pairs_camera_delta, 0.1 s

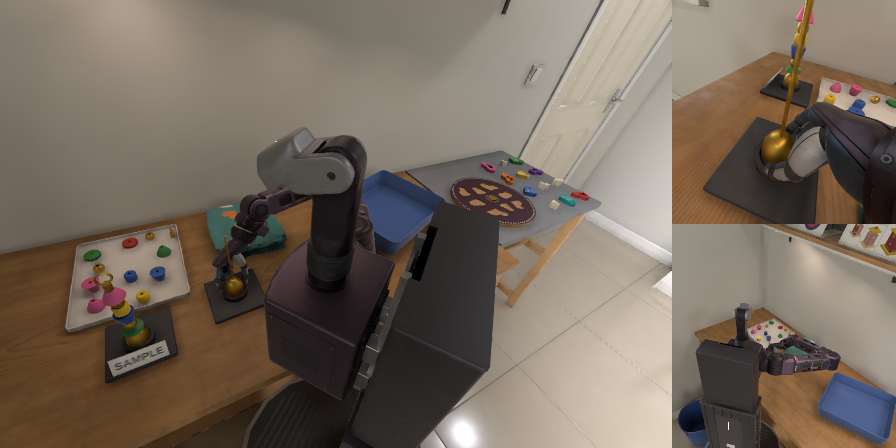R -257 153 750, 15 96 22, -87 23 -42, 26, tips 12 12 104, 12 64 106, 5 38 53, -9 36 47, -18 35 43. Base. Camera 656, 10 -77 -63

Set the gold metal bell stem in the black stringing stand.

position x=+0 y=+0 z=+0 grip=+4 thumb thumb_x=+0 thumb_y=-4 thumb_z=+0 index index_x=+0 index_y=+4 index_z=+0 middle middle_x=+0 middle_y=+0 middle_z=+0 ring ring_x=+0 ring_y=+0 ring_z=+0 little little_x=+1 little_y=+0 little_z=+1 | base forward=+0 left=+0 turn_left=+0.0
